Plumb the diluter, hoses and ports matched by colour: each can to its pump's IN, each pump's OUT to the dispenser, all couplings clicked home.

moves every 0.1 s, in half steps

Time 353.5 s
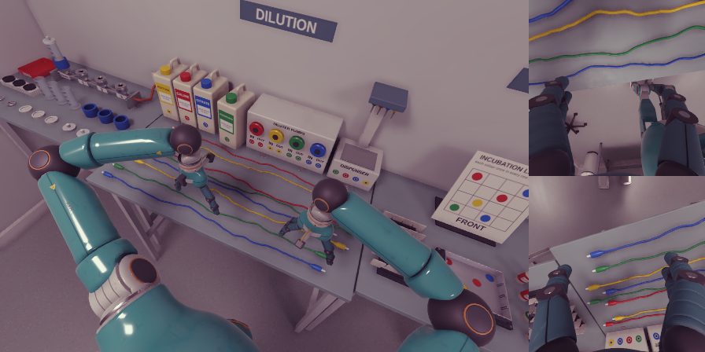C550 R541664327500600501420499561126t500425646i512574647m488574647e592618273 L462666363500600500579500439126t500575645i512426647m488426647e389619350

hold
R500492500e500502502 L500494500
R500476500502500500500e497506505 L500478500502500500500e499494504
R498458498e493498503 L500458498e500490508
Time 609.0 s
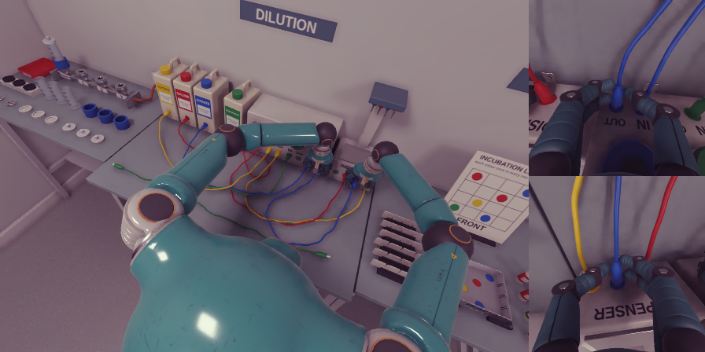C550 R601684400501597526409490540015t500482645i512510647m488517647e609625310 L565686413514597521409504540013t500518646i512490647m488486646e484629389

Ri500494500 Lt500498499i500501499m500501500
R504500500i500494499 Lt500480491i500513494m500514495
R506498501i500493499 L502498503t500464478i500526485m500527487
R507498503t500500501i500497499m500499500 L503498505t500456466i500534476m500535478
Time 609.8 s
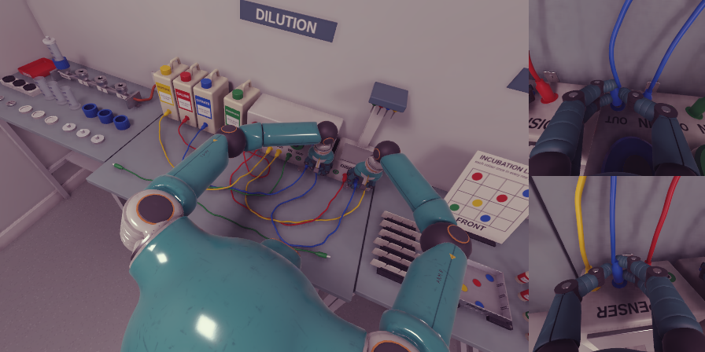C550 R602684400500597526409490540004t500487644i512503646m488514646e608625311 L566685414514597520409504540002t500510642i512493645m488488646e485629388

R517498527t500539470 L506502536t500468479i500528483m500529484
R520496528t500537472 L507502541t500471482i500526485m500527486
R521494529t500535474 L507504541t500474485i500524487m500524488
R515498524502500499500 L507506541t500478488i500522489m500521490
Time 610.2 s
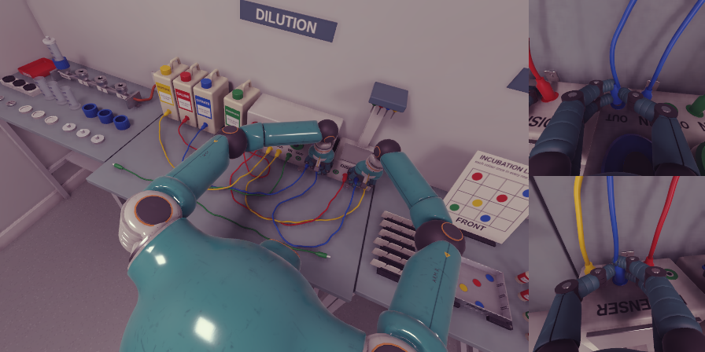C550 R603684401500597525409490540001t500491641i512502645m488516647e605625313 L566685414513597519409504541002t500510642i512492646m488488646e486628387

Lt500481491i500519491m500518492
Lt500484493i500516493m500515494
Lt500488495i500513494m500512495
R514498526 Lt500491497i500510496m500509497
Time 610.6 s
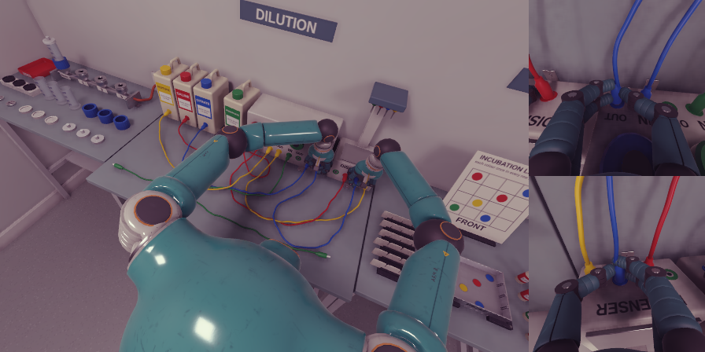C550 R603684401500597525409490540001t500491641i512502645m488516647e605625313 L566685415513597519409504541004t500511643i512492646m488488646e487628388

Lt500495498i500507497m500505498
Lt500499500i500504498m500502499
R516498525
L506506532
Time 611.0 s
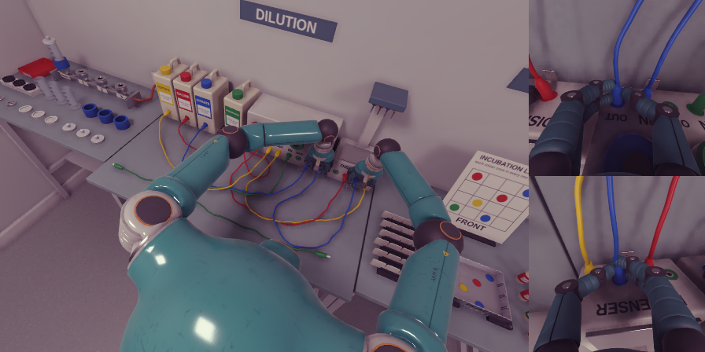C550 R603684401500597524409490540001t500491641i512502645m488516647e605625314 L566685415513597519409504541006t500514644i512492646m488488645e487628388

L503506527m500502500
L501506525
L502508522t500496499i500504499m500503499
L504508528t500495499i500505499m500504499
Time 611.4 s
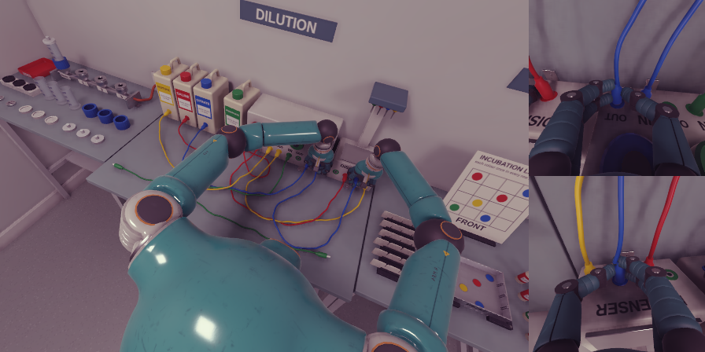C550 R603684401500597524409490539001t500491640i512502645m488516647e605625313 L566685415514597520409504541007t500513644i512491646m488488646e486628388

L504506533
L504506537t500494498i500507498m500505499
L505504542
L503504536t500492497i500508497m500507498
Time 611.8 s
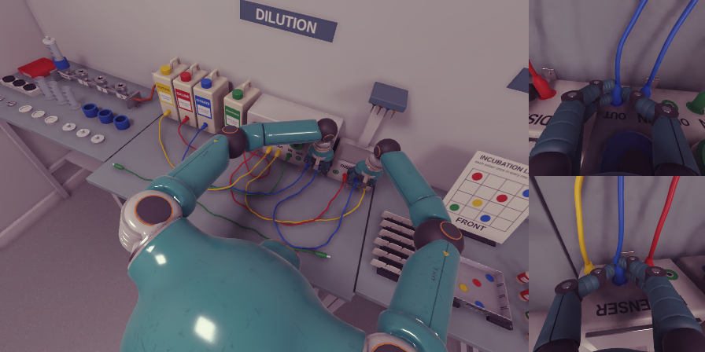C550 R603684401500597525409490539001t500491640i512502645m488516647e605625313 L566685416513597519409504541006t500513644i512492646m488487646e486628388

L502504537
Lt500491496i500509496m500508497
L503506536t500490496m500509497
L505508535
L507508533t500488495i500510496m500510496
hold
Lt500487494i500511495m500511495
hold
Lt500485493i500513494m500512495
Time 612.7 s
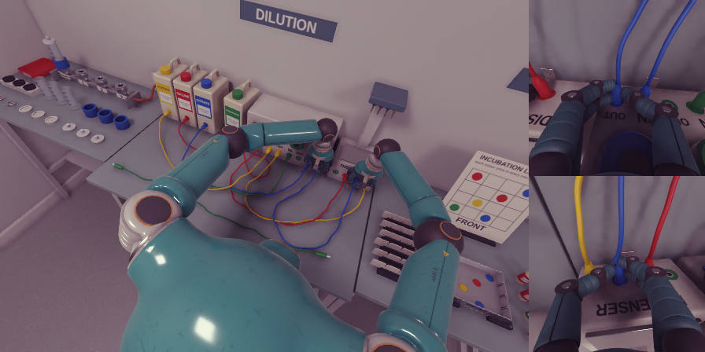C550 R603684401500597524409490539001t500491640i512502645m488516647e605625314 L566685416513597519409504542005t500513644i512493645m488488645e486628388

hold
L505506535t500484493i500514494m500513495
R515498524 Lt500483492m500514495
R508498516 L503506524
R503498508 L500504512t500481491i500516493m500515494
R497498502 L500502504
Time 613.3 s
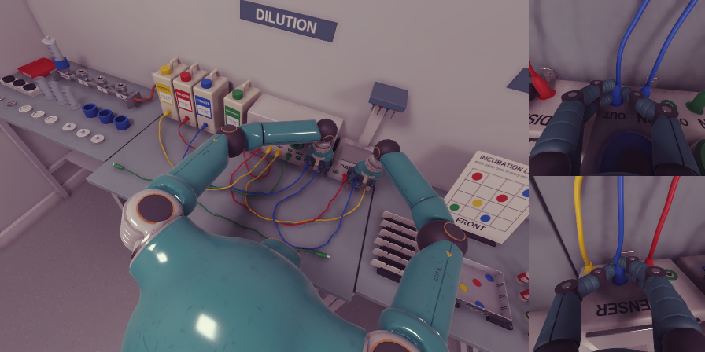C550 R603684401501597526409490540001t500491640i512502645m488516647e607625312 L566685416514597520409504541005t500513644i512493646m488488646e485628388

R493498497 L499502498t500480490i500517492m500516493
R492498495 L498502497
Lt500478489i500518491m500517492
hold
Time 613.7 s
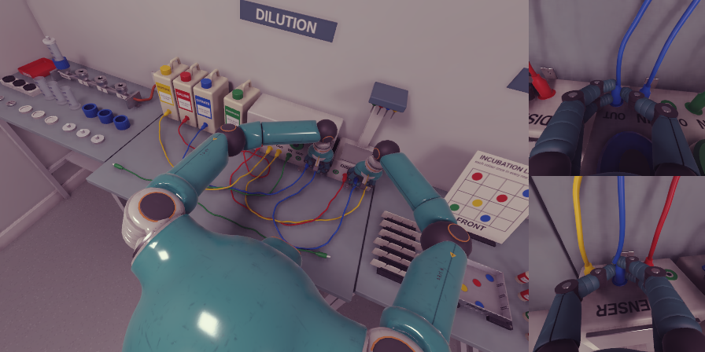C550 R602684401501596526409490540000t500491640i512501645m488516647e608625311 L566685416514597521409504540005t500512644i512493646m488488646e484628389

Lt500477487i500519490m500519491
hold
Lt500476487i500520490m500520491
Rt500533476i500468477m500463478
R493496497t500525485i500478485m500471484 Lt500483491i500513493m500514494
R494496499t500505499i500500497m500489495 L499500498t500497498i500499498m500502498
Rt500490505i500516501m500502499 L500500500t500507501i500489500m500494500
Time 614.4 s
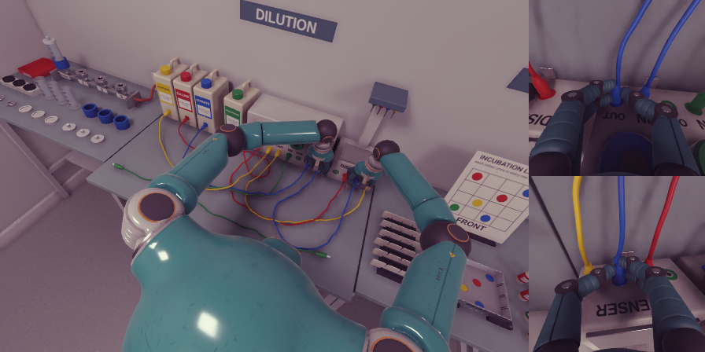C550 R602684401501596526409490540003t500491641i512504646m488516647e608625311 L566685416514597521409504540006t500512644i512491646m488487646e484629389

Rt500488505i500517500m500503499 Lt500509502i500488501m500493501
R495498496t500487504i500515500m500503500 L500498496t500509502i500489501m500493501
R496496493i500508500 L495492489t500505501i500494501m500496501
R495492489i500502500 L487482480t500501500i500499500m500499500
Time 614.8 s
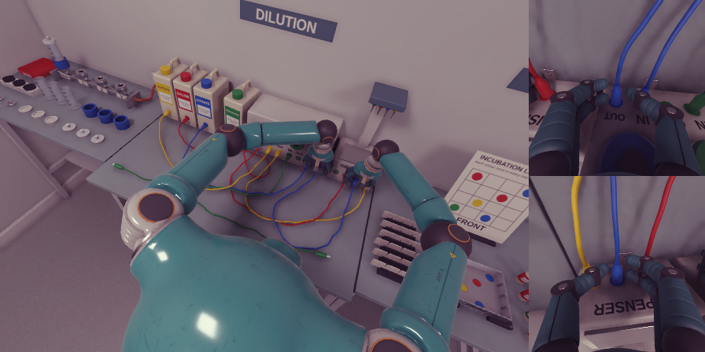C550 R601683400501596526409490540024t500480645i512521646m488519647e609625311 L565684414514597521409504540024t500521646i512479647m488480646e484628389

R497486483500502500500t500495501i500498500 L479470471500498500500
R491478478500510500500t500497501 L457462465500490500500
R485476472498518501500t500500501 L434462466499484498500e435480524
R483474468498522501500t500503500e519478481 L411472478497478499500
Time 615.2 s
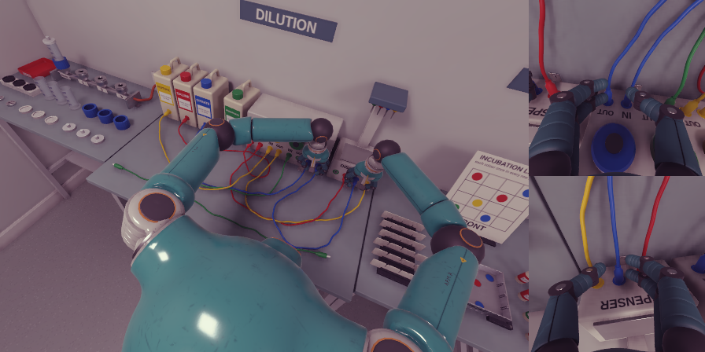C550 R600679395503597526412490546027t500476647i512520646m488520647e612622307 L556677408513597522406505534024t500521645i512480647m488480646e474626393

R479478466499522503500t500503499 L398486488496476500500
R478480464499524503500 L394494496496476500500
R478486462497526502500t500501499 L394500500497476499500
R476486461497526502500t500501500 L393500503497474499500
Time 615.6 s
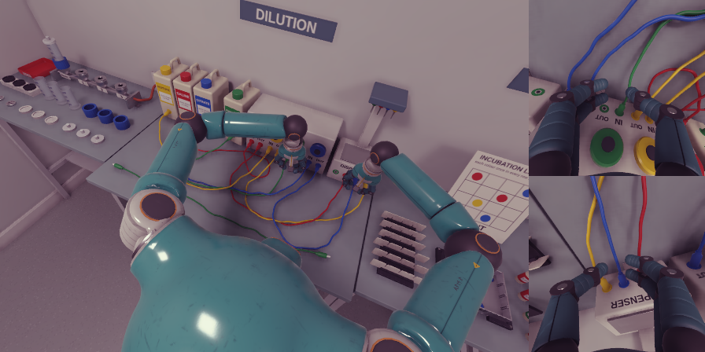C550 R595675388506597524422489561024t500479646i512519646m488520647e616619303 L534675406510597523402506517024t500521645i512480647m488480646e454625396

R474490462498526501500 L392500501496472500500
R476494461498528501500 L394500500496472500500
R475496459497528502500 L395500502498472501500
R476496461497528502500 L395500502497472499500
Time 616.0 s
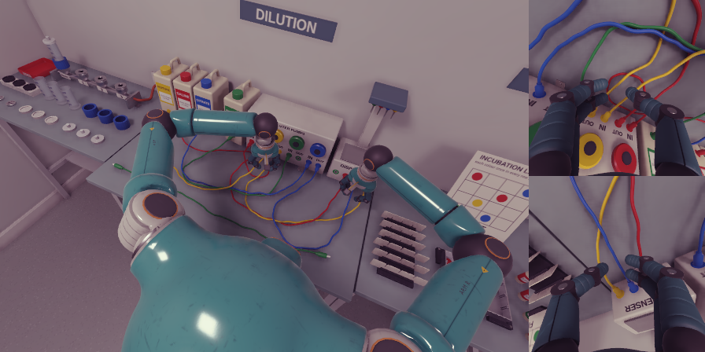C550 R589673379509597521436490576023t500479646i512519646m488520647e618618300 L510675406505597523400507496024t500521645i512480647m488480646e433623393

R474498462497530502500 L395500502497472499500
R474500462499530503500e504492495 L393500503497472499500
R473500460499530503500 L396500504497472499500
R473498460497530502500 L395500502496472500500
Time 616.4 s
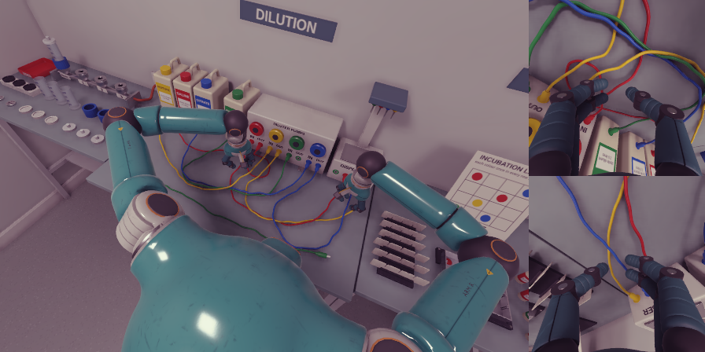C550 R584673370512598518455489589023t500479646i512519646m488520647e619617298 L487675407502598522404508475024t500521645i512480647m488480646e412617385

R474500462497528502500 L393500503496472500500
R474500462497528502500 L393500503497470499500
R476500461497530502500 L395500502498470501500
R474500462498530501500 L393500503498472501500
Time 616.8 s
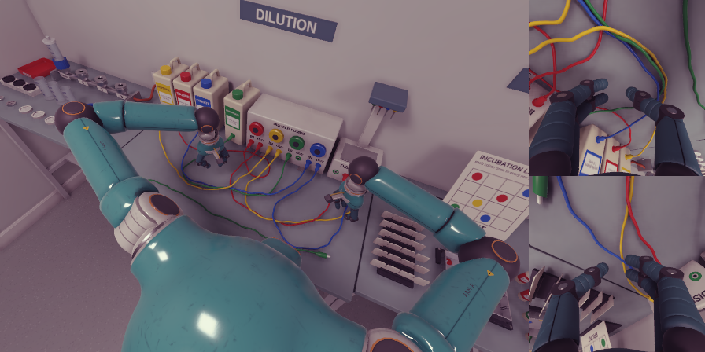C550 R578673362514598513475491596023t500479646i512519646m488520647e620617298 L464675407497598519412507454024t500521645i512480647m488480646e396604372

R474500462498530501500 L393500503497472499500
R473500460497530502500 L393498503497472499500
R473500460497528502500 L393498503497472499500
R474500462498528504500 L393500503499472498500e487442437
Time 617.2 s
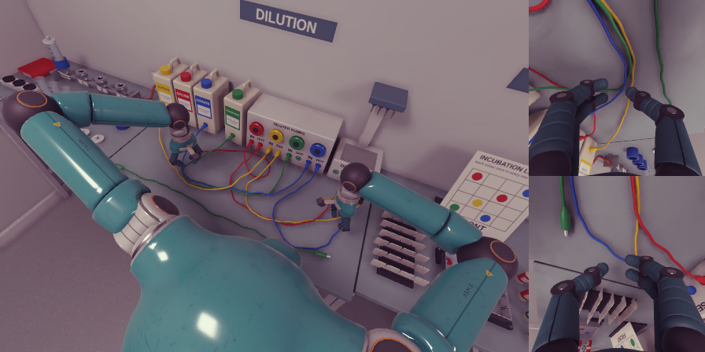C550 R572673353515598508497492600023t500479646i512519646m488520647e619618299 L441675407494598516423506436024t500521645i512480647m488480646e390588356

R474500462499528503500 L392500504499472498500e490454443
R476500461498528501500 L393500503497474499500
R475502459497526502500 L392502501498474501500
R474498462497526502500 L393498503498474501500
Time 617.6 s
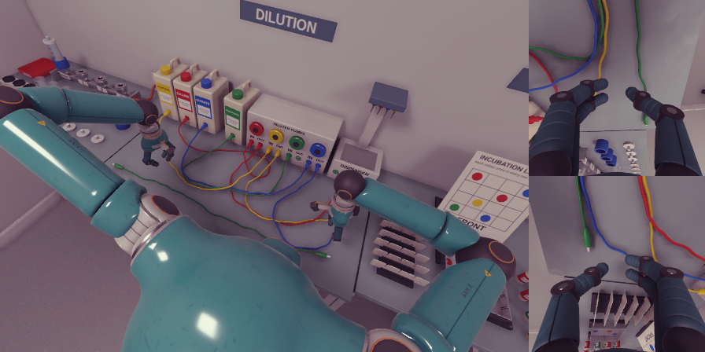C550 R567673344515599504518493598023t500479646i512519646m488520647e619619299 L418675407492599514438506422024t500521645i512480647m488480646e388579345

R474500462498526501500e496496505 L393498503498476501500
R474500462498524501500 L391500502497476499500
R474502462497522502500 L392500501497478499500
R476504461497520502500 L393500503500482500500
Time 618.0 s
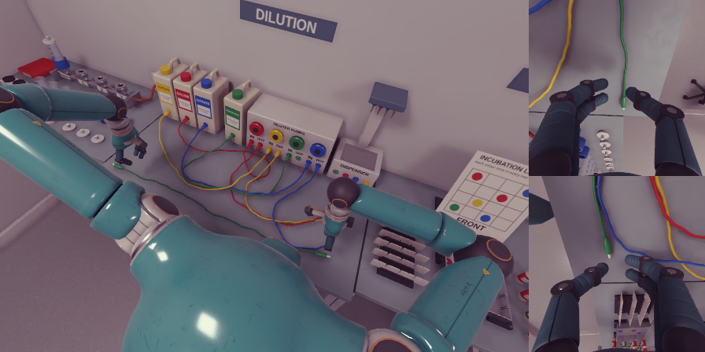C550 R561673336514599500535495593023t500479646i512519646m488520647e618619300 L395675408491599510453504412024t500521645i512480647m488480646e388576340

R476506461498516501500 L395502502501486502500
R477508467 L406506500
R481512474 L423510501498496501500
R490514485 L449516501
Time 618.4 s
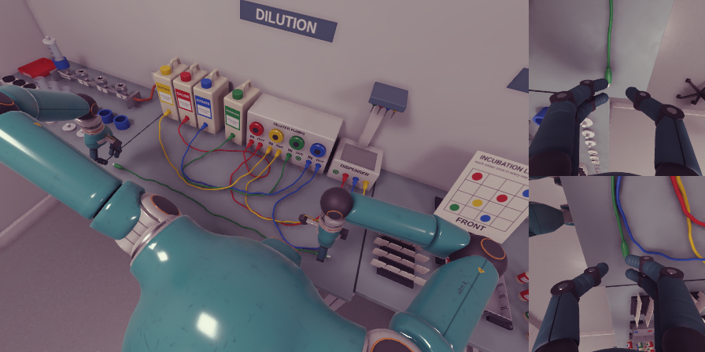C550 R556675329514599498542496591023t500479646i512519646m488520647e617620301 L374676408490599509460504409024t500521645i512480647m488480646e387577340

R496512493 L472520501
R499506498
R500502500 L498504501
hold
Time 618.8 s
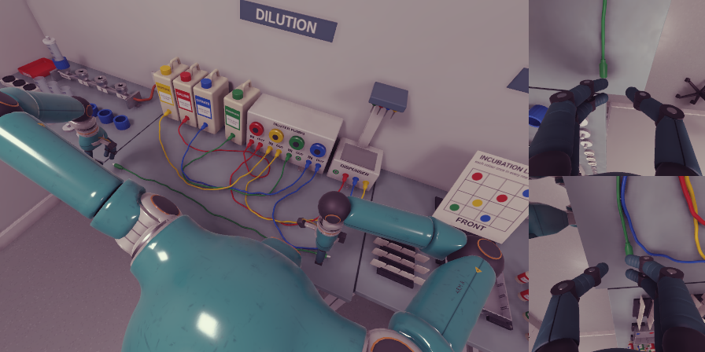C550 R556677328514599498542496591023t500479646i512519646m488520647e617622301 L371679408490599509460504409024t500521645i512480647m488480646e386579341

hold
L500500500
hold
B504500500
B513500499
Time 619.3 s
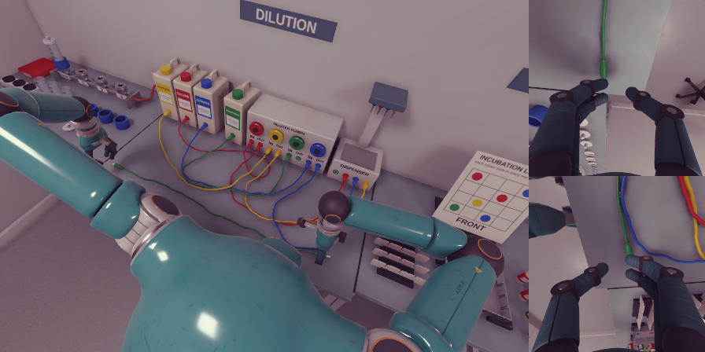C550 R556677328514599498542496591023t500479646i512519646m488520647e618622301 L371678409490599509460504409024t500521645i512480647m488480646e387579342

B521500498
B520499498
R502502503
hold
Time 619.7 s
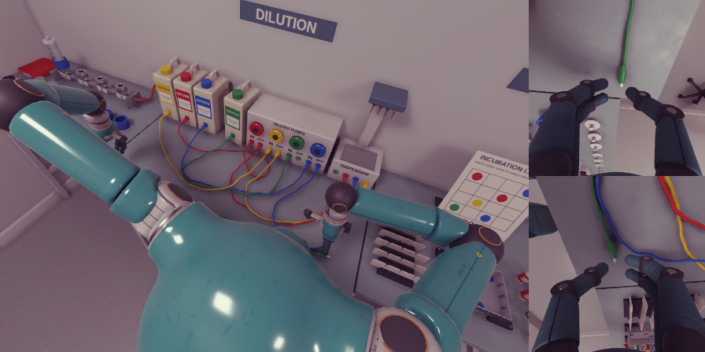C550 R561677335513599497542497591023t500479646i512519646m488520647e622622307 L377679416489599508459503409024t500521645i512480647m488480646e391579349

hold
hold
hold
hold
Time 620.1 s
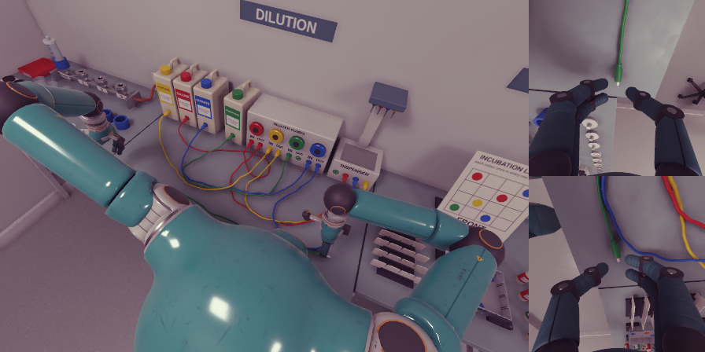C550 R560677334513599498542496591023t500479646i512519646m488520647e621622306 L376679415489599509459504409024t500521645i512480647m488480646e391579348

hold
hold
hold
hold
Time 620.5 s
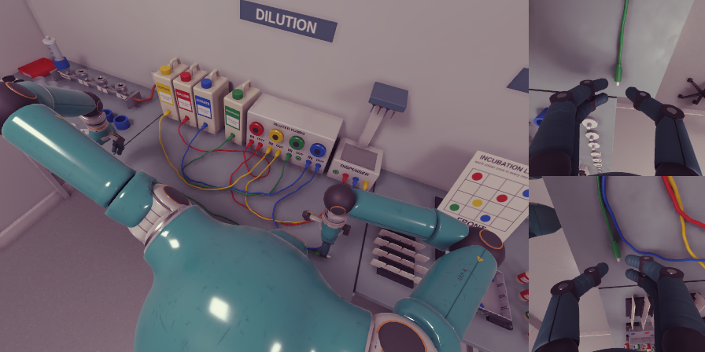C550 R560677334513599498542496591023t500479646i512519646m488520647e621622306 L375679415490599509459504409024t500521645i512480647m488480646e391579348

R501504497500488500500 L498504501
R500508493500478500500 L497510499500502500500
R500516496500476500500 L496516498
R501522497500480500500 L499520498
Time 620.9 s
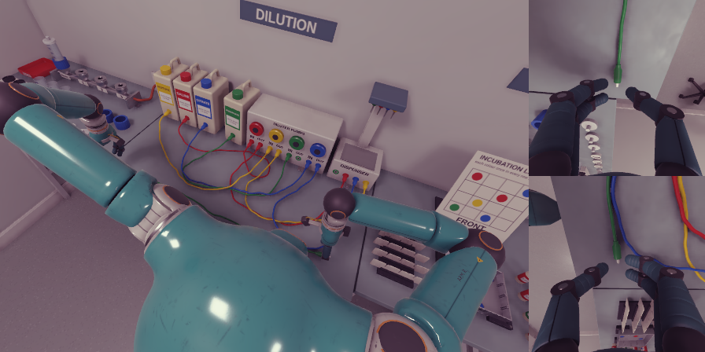C550 R560679333514599500529496596023t500479646i512519646m488520647e622623306 L375681414490599509459504409024t500521645i512480647m488480646e390580349

R499528498500488500500 L500526500
R500532500 L501530502
R500534500 L500532500
R499532498 L500530500
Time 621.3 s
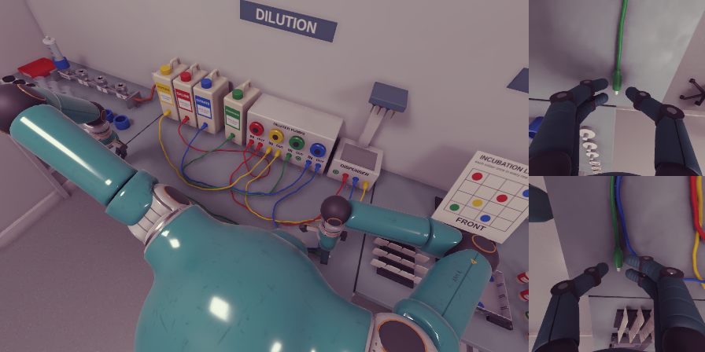C550 R560686333514599500525496597023t500479646i512519646m488520647e622627305 L375688414490599509459504409024t500521645i512480647m488480646e390582352

R498526494 L500528500
R497520492 L500524500
R497514492 L500518500
R497510492 L500514500
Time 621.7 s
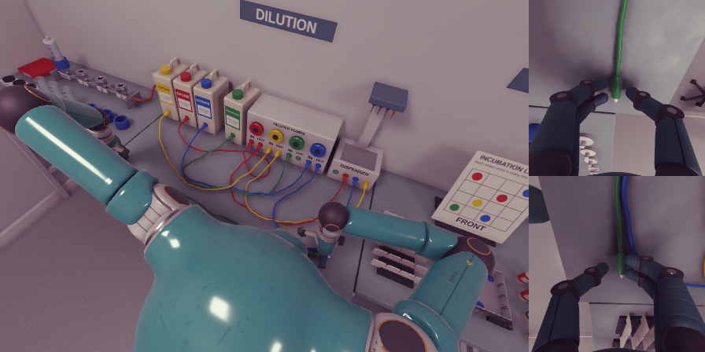C550 R560690331514599501526496597023t500479646i512519646m488520647e622630305 L375692415490599509459504409024t500521645i512480647m488480646e390584354

R498506494
hold
hold
Ri500500501
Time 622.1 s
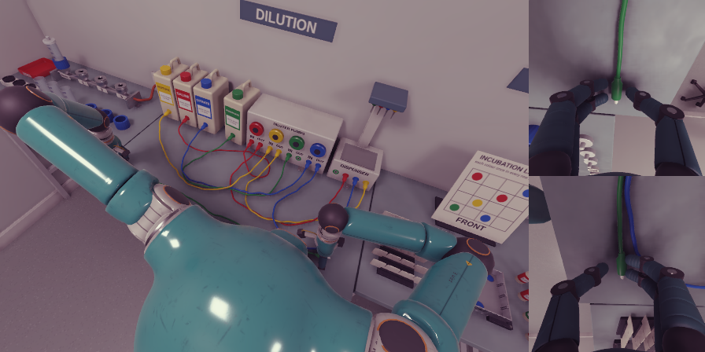C550 R560691331514599501526496597023t500479646i512520646m488520647e622630305 L375693414490599509459504409024t500521645i512480647m488480646e390585354

R500502500 L500502500
R500506500 L500504500
Ri500499500 L500506500
L500504500
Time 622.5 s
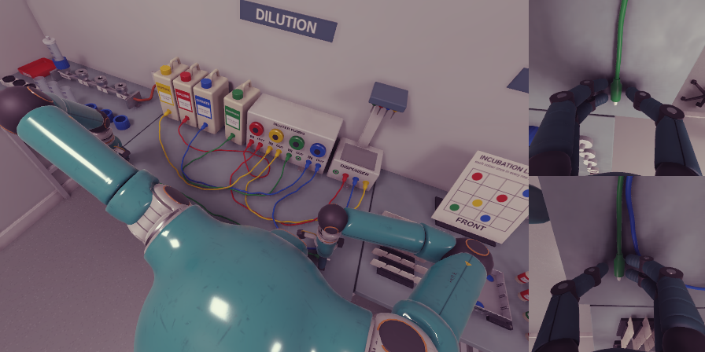C550 R560692331514599500526496597023t500479646i512520647m488520647e622631304 L375694414490599509459504409024t500521645i512480647m488480646e390585355

L498504501
hold
R500502500
hold
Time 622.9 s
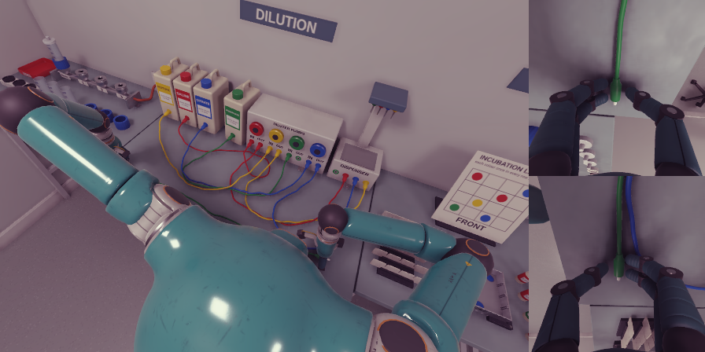C550 R560692331514599501526496597023t500479646i512520647m488520647e622631304 L375694414490599509459504409023t500521645i512480647m488480646e390585355

R500502500
Lt500500501
hold
L501502502
hold
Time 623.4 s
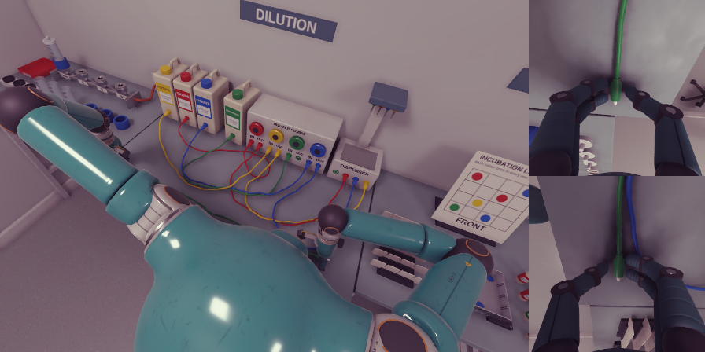C550 R560692331514599501526496597023t500479646i512520647m488520647e622631304 L375694414490599509459504409023t500521646i512480647m488480646e390585355

hold
hold
R498502501
hold
R500504500 L500504500
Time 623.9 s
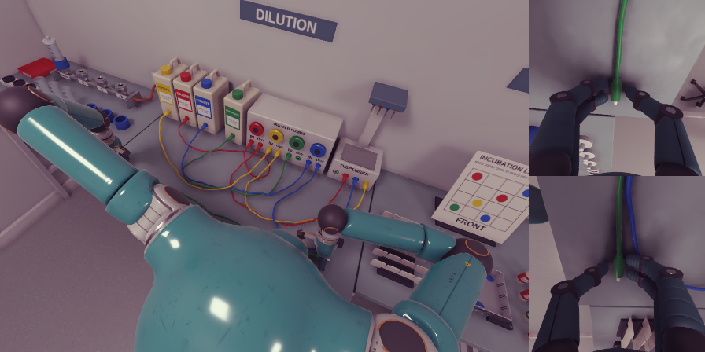C550 R560692331514599501526496597023t500480646i512520647m488520647e621631304 L375694414490599509459504409023t500521646i512480647m488480646e390585355

hold
R500502500
hold
hold
Rt500499500
Lt500501500
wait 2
Rt500505500i500495500m500495500 L502504503t500495500i500505500m500504500
R501504502 L503504505
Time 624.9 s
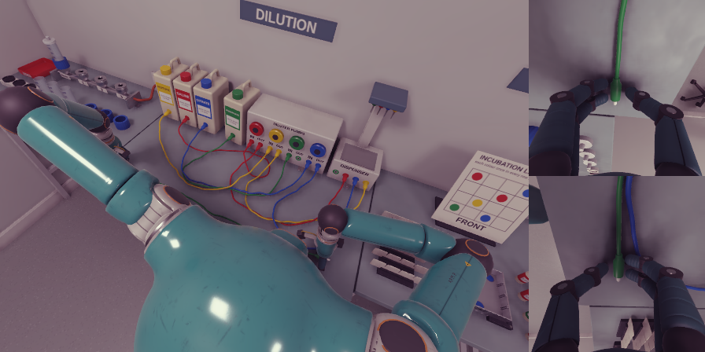C550 R560692331514599501526496597022t500480646i512519647m488519647e622631304 L375694414489599509459504409022t500520645i512481647m488481646e390585355

Rt500505500i500495500m500495500 Lt500495500i500505500m500504500
Rt500505500i500495500m500494500 L504504502t500495500i500505500m500504500
Rt500505500i500495500m500495500 Lt500495500i500505500m500504500
R499504498t500500499i500497500m500497500 Lt500501500i500500499m500504500
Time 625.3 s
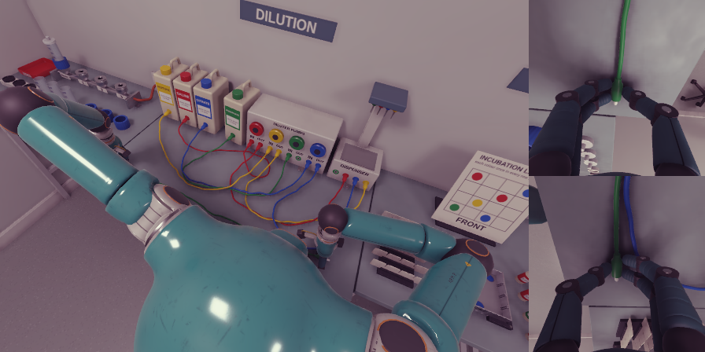C550 R560692331514599501526495597012t500485646i512515647m488514647e622631304 L375694415489599509459504409012t500515646i512485647m488485647e390586355

Rt500512495i500490496m500491496 Lt500494498i500505498m500504499
Rt500524488i500481492m500481491 Lt500482492i500514494m500513495
Rt500532480i500475487m500475486 Lt500471484i500523490m500521490
Rt500531481m500476487 Lt500469481i500525488m500524488
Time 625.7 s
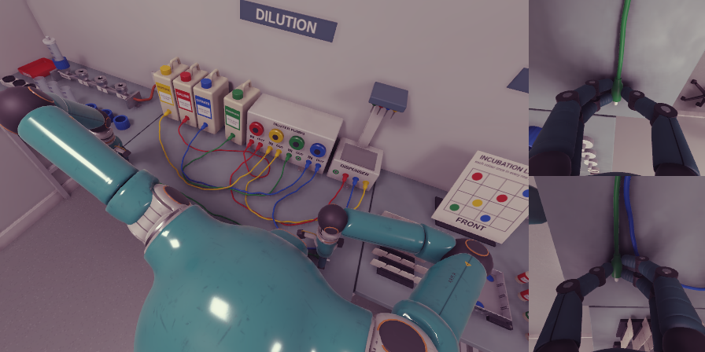C550 R560692331514599501526495597009t500487645i512514646m488512646e622631304 L375694415489599509459504409009t500513645i512487646m488487646e390586355

R500500500i500475488m500475487 L503500501i500526488
R500492500t500529482 L503494501m500524488
R500478504 L505478504i500526487
R499464510 L506464506
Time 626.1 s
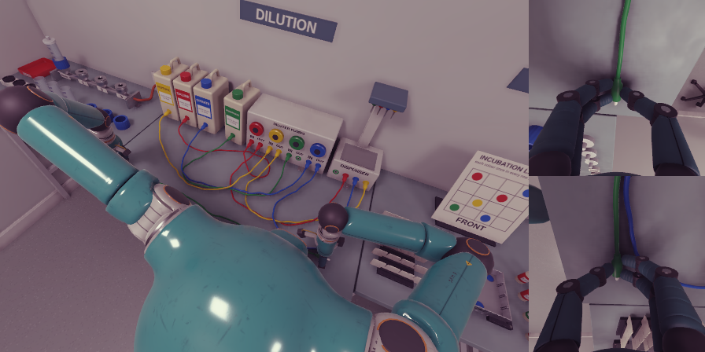C550 R560690331514599501526496597008t500488644i512514646m488511646e622630305 L376692415490599509458504409008t500512644i512487646m488487646e390585354

R501460516 L509458511
R501462521t500529483i500474487 L514462515
R502478515 L510476512
R502492506
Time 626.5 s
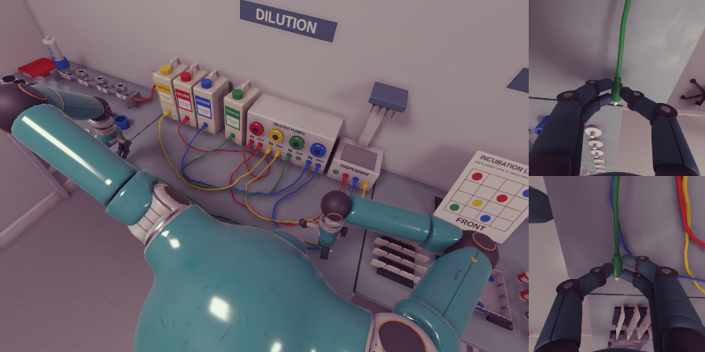C550 R560683335514599501526496597008t500488644i512514646m488511646e621625306 L378684418489599509459504409008t500512644i512487646m488487646e391582352

hold
hold
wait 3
R499502498
hold
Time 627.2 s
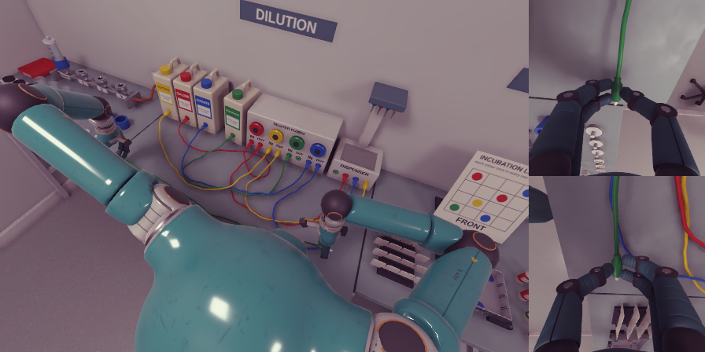C550 R560683335514599501526496597008t500488644i512514646m488511646e621625306 L378684418490599509459504409008t500512644i512487646m488487646e391582352

hold
hold
R507484515 L506482513
R516468533500498500500 L515466531500502500500
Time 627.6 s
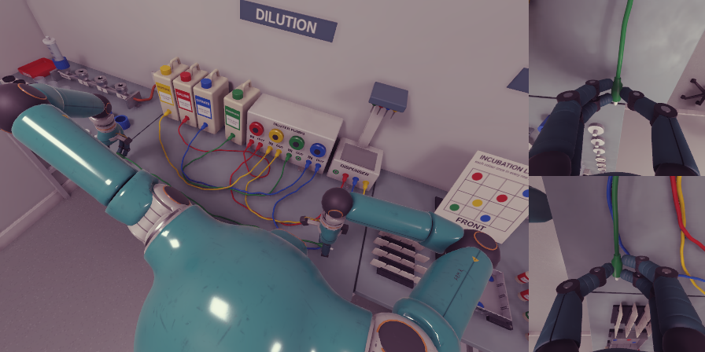C550 R561680337514599501525496597008t500488644i512514646m488511646e621625306 L379682420490599509458504409008t500512644i512487646m488487646e391582353

R527460558500494500500 L529458553500506500500
R536462584500488500500 L543462572499512498500
R546474606500478500500 L554474589502524499500
R550490620500468500500 L565488599502536499500t500471483m500525487
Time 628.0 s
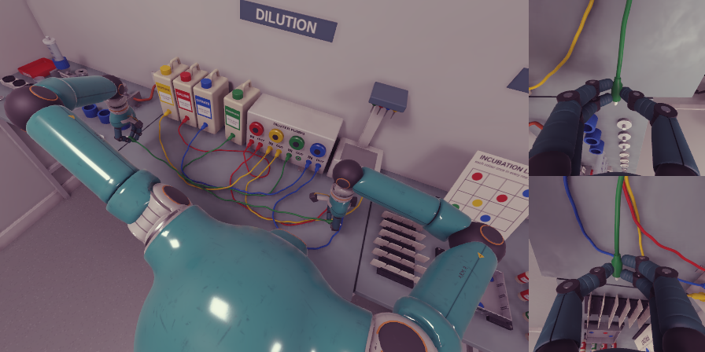C550 R569674356513599502513496599008t500488644i512514646m488511646e620619308 L389675437492599511446505416008t500512644i512487646m488487646e392588359

R551500622502462499500 L584498591502542499500
R547502615502458499500 L600500576504544500500
R537502592502460499500 L617502547504542500500
R526502571503462498500 L629502518504540500500
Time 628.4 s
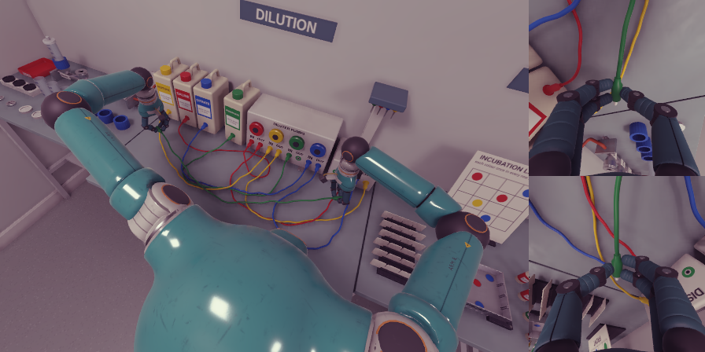C550 R578674378513599506484496599008t500488644i512514646m488511646e615619314 L412675451497599515422507437008t500512644i512487646m488487646e396598371

R515502550503464498500 L637502492504540500500
R506504536502464499500e490492511 L635502474502538499500
R503504524502464499500 L631502464502538499500
R499502517502466499500t500528483i500473486m500476488 L631502460502538499500
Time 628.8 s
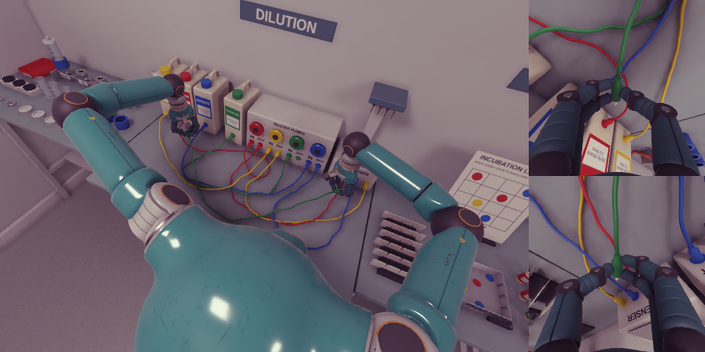C550 R580674386511599510458496591008t500488644i512514646m488511646e613618316 L441676445501599517408508463008t500512644i512487646m488487646e398600375

R498502515502466499500 L631502457501536497500
R498502515500466500500 L629504457501536497500e526518531
R499504513500466500500 L629504457502536499500e535518537
R499502513502468499500 L630502456502536499500
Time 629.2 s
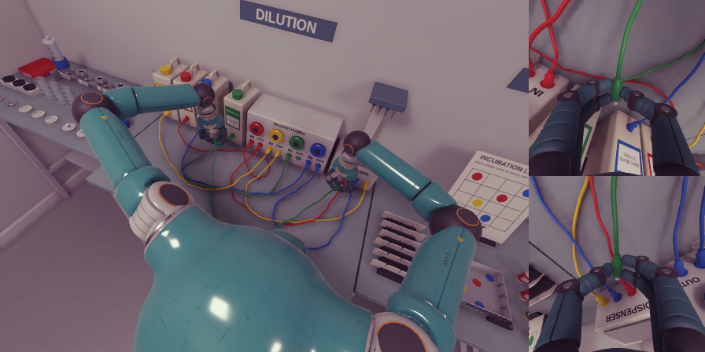C550 R579675389509599513437496577008t500488644i512514646m488511646e612618317 L469676436507598517401509489008t500512644i512487646m488487646e404604381

R499504513500468500500 L629504454502536499500
R498500515500468500500 L630502456501536497500
R498502515500468500500 L629502457501534497500
R500504514500470500500 L629502457502534499500
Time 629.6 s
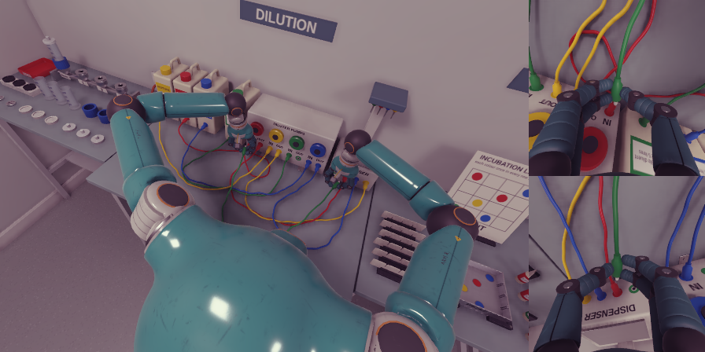C550 R579675392506599515420496560008t500488644i512514646m488511646e612619318 L497676426513598516402510516008t500512644i512487646m488487646e417612392

R499502513500472500500 L629504457502532499500e591526542
R499502513502472499500 L630504456502530499500t500472484
R498504515502474499500 L631502457502528499500
R499508517500480500500 L627508462502524499500
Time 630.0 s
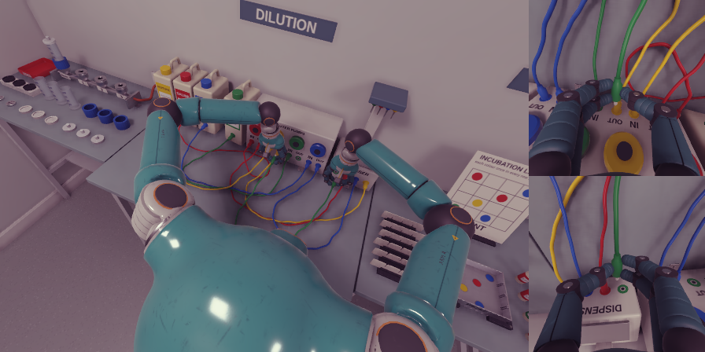C550 R578676395504599516410496543008t500488644i512514646m488511646e610619319 L525677417516598514408510537008t500512644i512487646m488487646e439618400

R503512524500488500500 L611514477502514499500
R509518530 L590522493
R510524531 L560526509
R511522529 L533524519
